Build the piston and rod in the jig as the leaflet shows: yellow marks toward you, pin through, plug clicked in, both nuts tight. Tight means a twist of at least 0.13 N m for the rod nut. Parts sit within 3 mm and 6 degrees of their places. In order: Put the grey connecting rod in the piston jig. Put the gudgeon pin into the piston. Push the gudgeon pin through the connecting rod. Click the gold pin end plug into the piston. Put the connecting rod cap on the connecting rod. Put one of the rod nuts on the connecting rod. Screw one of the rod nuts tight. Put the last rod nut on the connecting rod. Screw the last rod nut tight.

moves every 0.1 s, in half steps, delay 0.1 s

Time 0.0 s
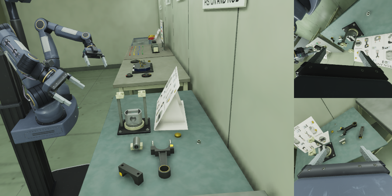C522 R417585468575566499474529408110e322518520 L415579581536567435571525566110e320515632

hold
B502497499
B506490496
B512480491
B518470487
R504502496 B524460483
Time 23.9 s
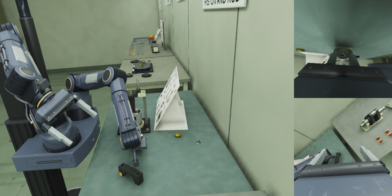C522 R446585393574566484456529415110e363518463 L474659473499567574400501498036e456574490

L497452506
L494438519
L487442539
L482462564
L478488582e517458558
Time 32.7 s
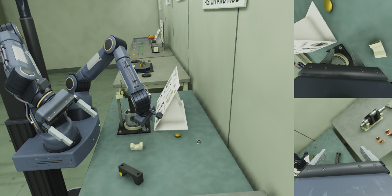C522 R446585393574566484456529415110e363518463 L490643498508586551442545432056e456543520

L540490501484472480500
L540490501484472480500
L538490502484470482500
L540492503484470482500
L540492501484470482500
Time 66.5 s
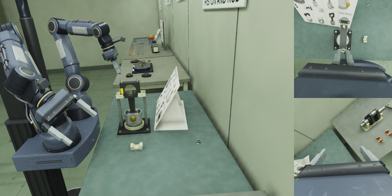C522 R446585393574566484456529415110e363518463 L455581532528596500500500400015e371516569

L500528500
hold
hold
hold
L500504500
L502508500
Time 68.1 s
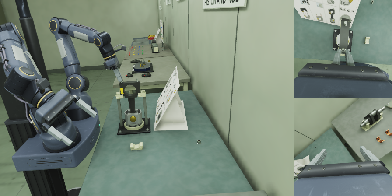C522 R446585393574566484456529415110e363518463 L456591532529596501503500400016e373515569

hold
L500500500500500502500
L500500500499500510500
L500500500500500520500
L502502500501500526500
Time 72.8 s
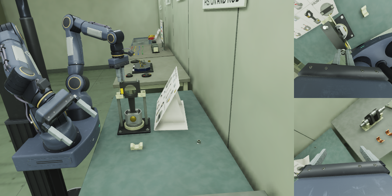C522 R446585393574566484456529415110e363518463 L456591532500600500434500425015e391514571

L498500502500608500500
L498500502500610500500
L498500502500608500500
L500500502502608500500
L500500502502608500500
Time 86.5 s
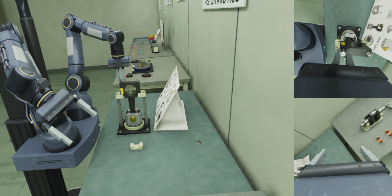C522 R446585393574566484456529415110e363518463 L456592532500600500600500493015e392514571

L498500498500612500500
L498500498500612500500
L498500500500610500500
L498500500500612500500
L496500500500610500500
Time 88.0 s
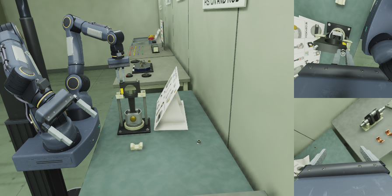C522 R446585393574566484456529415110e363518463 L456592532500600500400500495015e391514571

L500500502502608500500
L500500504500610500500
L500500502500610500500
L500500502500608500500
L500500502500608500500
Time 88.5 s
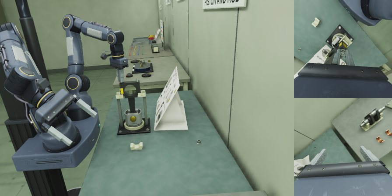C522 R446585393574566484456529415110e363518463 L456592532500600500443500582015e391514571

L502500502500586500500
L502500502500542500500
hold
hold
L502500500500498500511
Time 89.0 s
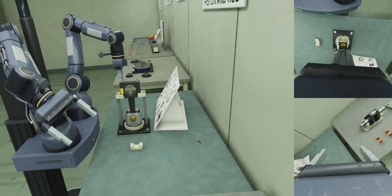C522 R446585393574566484456529415110e363518463 L456592532500600500499500600015e391514571

hold
hold
hold
L498500500500492500500
L498498500500456500500
L498498500500416500500
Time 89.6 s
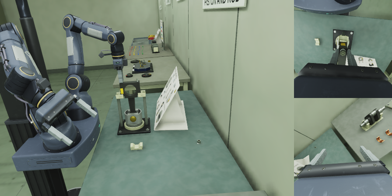C522 R446585393574566484456529415110e363518463 L456592532500600500496500600026e392514571

L500498500500394500500
L500500500500392500500
L500500500502390500500
L498500500502390500500
L498500500500392500500
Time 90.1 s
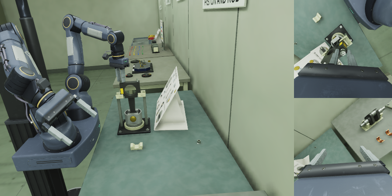C522 R446585393574566484456529415110e363518463 L456592532500600500419500559026e392514571

L500500500500390500500
L500498500500392500500
L500498500500390500500
L498500500500392500500
L498500500500390500500
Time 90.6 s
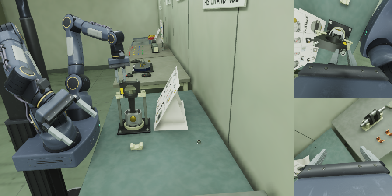C522 R446585393574566484456529415110e363518463 L456592532500600500407500463026e392514571

L500500500500390500500
L500498500500390500500
L500498500500392500500
L498500500500392500500
L498500500500392500500
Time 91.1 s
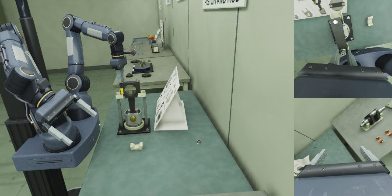C522 R446585393574566484456529415110e363518463 L456592532500600500482500402026e391514571

L500500500500390500500
L500498500500390500500
L500500498500390500500
L498500498500392500500
L498500500500392500500
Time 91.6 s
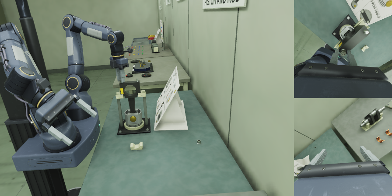C522 R446585393574566484456529415110e363518463 L456592532500600500573500432026e391514571

L500498500500390500500
L500498500500390500500
L500500500500390500500
L498500500500398500500
L498500500500436500500
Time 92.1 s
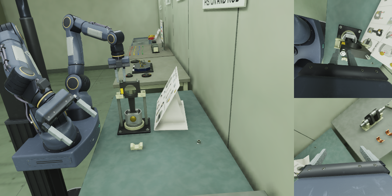C522 R446585393574566484456529415110e363518463 L456592532500600500597500525026e392514571

L498500500500476500500
hold
L500498500
L500498500500500500474
hold
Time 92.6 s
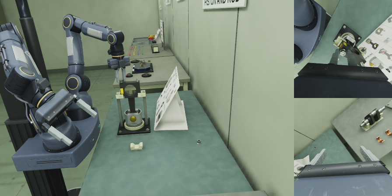C522 R446585393574566484456529415110e363518463 L456592532500600500585500552026e392514571

hold
hold
L500500500500508500500
L500500500500546500500
L500500500500586500500
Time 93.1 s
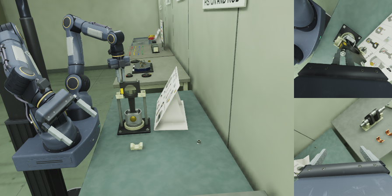C522 R446585393574566484456529415110e363518463 L456592532500600500588500547015e392514571

L500500500500606500500
L500500500500606500500
L498500500500608500500
L498500500500608500500
L498500500500610500500
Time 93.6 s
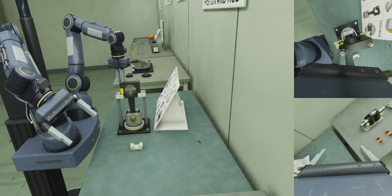C522 R446585393574566484456529415110e363518463 L456592532500600500589500454015e392514571

L498500500500610500500
L498500500500608500500
L498500500500608500500
L498500500500608500500
L498500500500608500500
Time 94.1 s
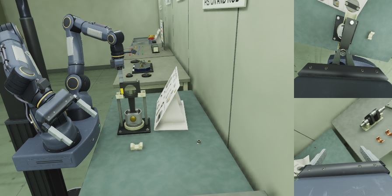C522 R446585393574566484456529415110e363518463 L456592532500600500508500400015e392514571

L498500500500608500500
L498500502500610502500
L498500502500608502500
L498500502500608500500
L498500502500608500500
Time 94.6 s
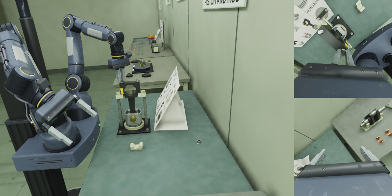C522 R446585393574566484456529415110e363518463 L456592532500600500420500440015e392514571

L498500502500608500500
L498500502500608500500
L500500502500608500500
L500500502500608500500
L500500502500608500500
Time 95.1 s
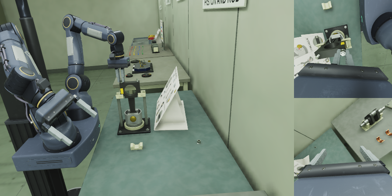C522 R446585393574566484456529415110e363518463 L456592532500600500406500535015e391514571

L500500502500608500500
L500500502500608500500
L500500502500610500500
L500500502500600500500
L500500500500564500500
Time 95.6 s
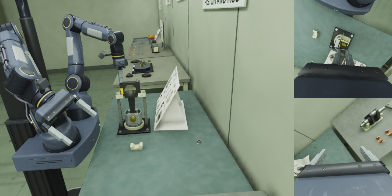C522 R446585393574566484456529415110e363518463 L456592532500600500479500598015e391514571

hold
L500500500500504500500
hold
hold
L500500500500500500511
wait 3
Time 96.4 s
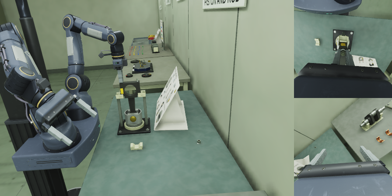C522 R446585393574566484456529415110e363518463 L456592532500600500498500600015e392514571

hold
hold
L498498500500492500500
L498498500500456500500
L500500500500416500500
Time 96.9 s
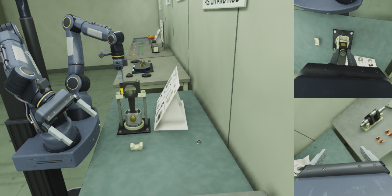C522 R446585393574566484456529415110e363518463 L456592532500600500492500600026e392514571

L500500500500396500500
L500500500500390500500
L498498500500390500500
L498500500502390500500
L498500500502392500500
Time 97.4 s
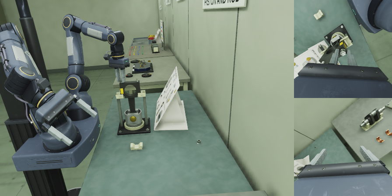C522 R446585393574566484456529415110e363518463 L456592532500600500414500551026e391514571

L500500500500390500500
L500498500500392500500
L500498500500392500500
L500500500500390500500
L498500500500390500500
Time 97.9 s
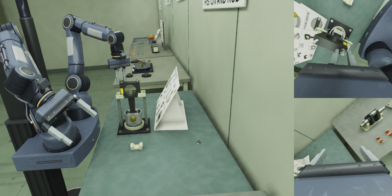C522 R446585393574566484456529415110e363518463 L456592532500600500411500454026e392514571

L498500500500392500500
L498498500500390500500
L500498500500390500500
L500500500500392500500
L500500500500392500500
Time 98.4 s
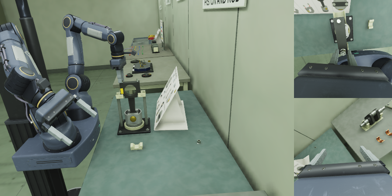C522 R446585393574566484456529415110e363518463 L456592532500600500492500400026e392514571

L498500500500392500500
L498500500500392500500
L500500500500392500500
L500498500500390500500
L500498500500392500500
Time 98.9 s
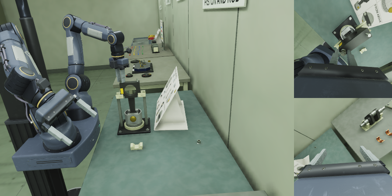C522 R446585393574566484456529415110e363518463 L456593532500600500580500440026e392514571

L498500500500392500500
L498500500500392500500
L500498500500392500500
L500498500500400500500
L500500498502438500500
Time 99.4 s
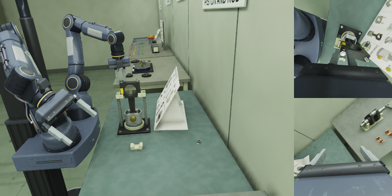C522 R446585393574566484456529415110e363518463 L456592532500600500594500535026e392514571

L498500500502476500500
hold
hold
L500500500500502498474
hold
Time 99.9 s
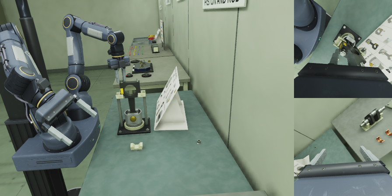C522 R446585393574566484456529415110e363518463 L456592532500600500585500552026e392514571

L500500498500500500500
hold
hold
hold
L500498500498508500500
L500498500498542500500
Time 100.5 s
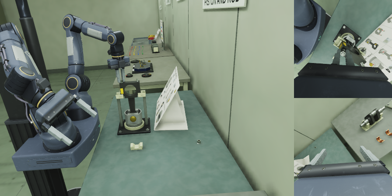C522 R446585393574566484456529415110e363518463 L456593532500600501586500552015e392514571

L500498500500580500500
L500498500500600500500
L500498500500606500500
L498498500500604500500
L498498500500602500500
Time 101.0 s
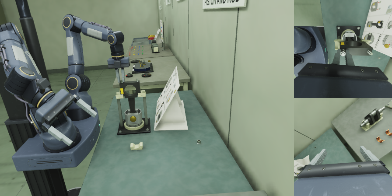C522 R446585393574566484456529415110e363518463 L456593532500600500599500485015e392514571

L498500500500604500500
L498500500500604500500
L498500500500604500500
L498500500500606500500
L498500500500604500500
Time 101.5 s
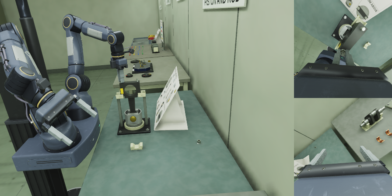C522 R446585393574566484456529415110e363518463 L456593532500600500545500411015e392514571

L498500500500602500500
L498498500500604500500
L498498502500606500500
L498498502500602500500
L498498502502604500500
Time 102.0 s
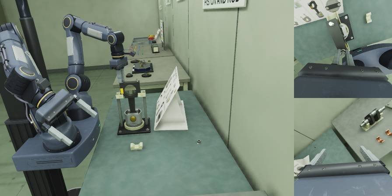C522 R446585393574566484456529415110e363518463 L456593532500600500452500412015e392514571

L498498502502604500500
L498498502500604500500
L498498502500602500500
L498498502500604500500
L498498502502606500500
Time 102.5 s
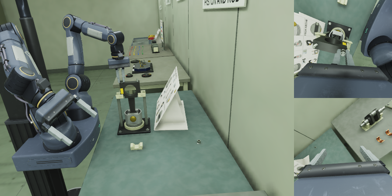C522 R446585393574566484456529415110e363518463 L456593532500600500401500488015e392514571

L500498502500600500500
L500498502500580500500
L500498502500556500500
L500498502500538500500
L500498502500526500500
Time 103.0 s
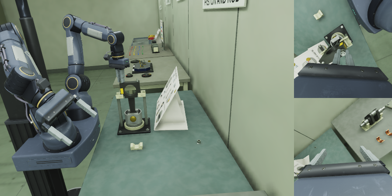C522 R446585393574566484456529415110e363518463 L456593532500600500421500562015e392514571

L500498502500514500500
hold
hold
L500498502502502500511
hold
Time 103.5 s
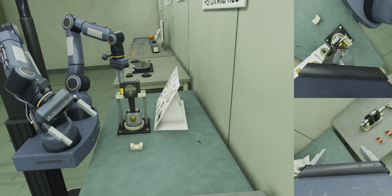C522 R446585393574566484456529415110e363518463 L456593532500600500429500570015e392514571

hold
hold
hold
L500500500
hold
hold
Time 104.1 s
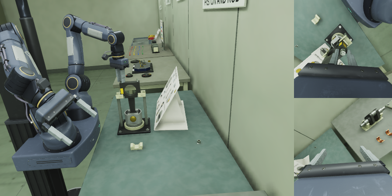C522 R446585393574566484456529415110e363518463 L456593532499600500429499571026e392514571

hold
L498472500500500500514
L498442500500498498500
L500422500498486496500
L502418498498472496500
L509418495499464494500
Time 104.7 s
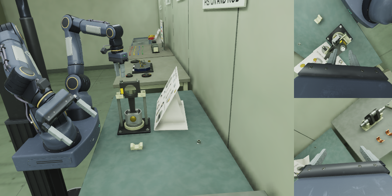C522 R446585393574566484456529415110e363518463 L456583532501600500427501568040e389514571

L517426488499464494500
L537450474499462494500
L557482462499462494500
L567512457497462494500
L565532457497464494500
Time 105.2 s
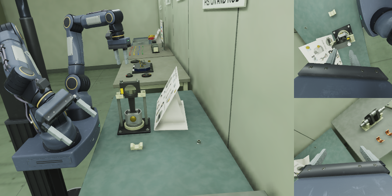C522 R446585393574566484456529415110e363518463 L464567527507600500408506539040e395514570

L563542459497464494500
L563544457495464493500
L561546459495464491500
L559548461495464491500
L559550461493462493500
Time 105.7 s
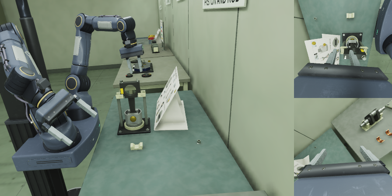C522 R446585393574566484456529415110e363518463 L481578516512599500401512506040e413514564

L559550462493464493500
L557550462493464493500
L556550464493464491500
L557552462493464491500
L557550462493464493500
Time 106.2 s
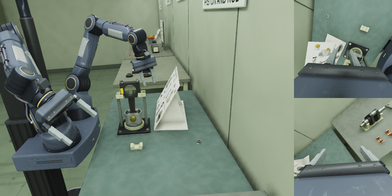C522 R446585393574566484456529415110e363518464 L497591506518598499406517472040e428518555

L556552464491464493500
L556552464491464493500
L554552466491464493500
L554554466491466493500
L554554466489466493500
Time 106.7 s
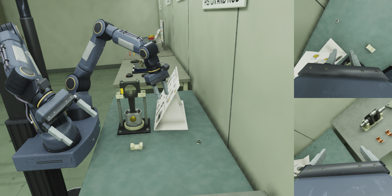C522 R446585393574566484456529415110e363518464 L513606496524597499422519441040e441525544

L554554468489464493500
L554554470489464493500
L554558470489466493500
L551558474489466493500
L549562475489464493500
